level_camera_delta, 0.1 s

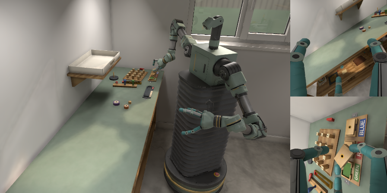R 114 776 2002, -55 66 51, 48 75 -45, 56, tips 0 -33 139, 33 17 141, -34 17 141. L 223 635 930, -89 18 43, 43 -4 90, 142, tips 0 82 147, 71 -41 147, -71 -41 147. Base. Camera 875, 1 48 88, 100 -2 0

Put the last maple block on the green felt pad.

R489506480500479500485t500500500i493499498m507499498 L500500500500500500500 B500500500
